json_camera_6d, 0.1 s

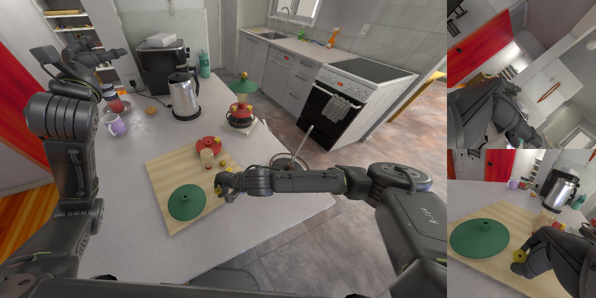R -21 154 543, -32 74 60, -50 -66 55, 7, tips 13 23 104, 13 49 106, 5 37 55, -8 34 49, -18 34 45. L -265 -229 333, 43 -77 47, 90 38 -19, 81, tips 13 10 103, 18 -89 104, 3 -89 105, -11 -90 102, -24 -88 86. Base. Camera 1486, 0 -67 -74
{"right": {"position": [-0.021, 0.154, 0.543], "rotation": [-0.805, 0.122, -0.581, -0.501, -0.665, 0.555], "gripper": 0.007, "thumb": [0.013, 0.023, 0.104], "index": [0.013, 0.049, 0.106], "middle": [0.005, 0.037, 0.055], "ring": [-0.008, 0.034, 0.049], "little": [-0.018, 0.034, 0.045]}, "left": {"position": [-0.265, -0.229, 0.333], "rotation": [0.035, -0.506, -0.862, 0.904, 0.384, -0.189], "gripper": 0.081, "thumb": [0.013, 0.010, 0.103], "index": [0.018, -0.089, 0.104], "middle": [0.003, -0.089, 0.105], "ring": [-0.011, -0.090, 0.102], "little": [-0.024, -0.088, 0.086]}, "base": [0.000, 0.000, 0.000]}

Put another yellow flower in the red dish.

{"right": {"position": [0.010, 0.110, 0.551], "rotation": [-0.843, 0.068, -0.533, -0.423, -0.695, 0.582], "gripper": 0.000, "thumb": [0.013, 0.028, 0.103], "index": [0.014, 0.044, 0.104], "middle": [0.005, 0.037, 0.056], "ring": [-0.008, 0.035, 0.049], "little": [-0.018, 0.034, 0.045]}, "left": {"position": [-0.265, -0.229, 0.333], "rotation": [0.035, -0.507, -0.861, 0.904, 0.384, -0.189], "gripper": 0.081, "thumb": [0.013, 0.010, 0.103], "index": [0.018, -0.089, 0.104], "middle": [0.003, -0.089, 0.105], "ring": [-0.011, -0.090, 0.102], "little": [-0.024, -0.088, 0.086]}, "base": [0.000, 0.000, 0.000]}
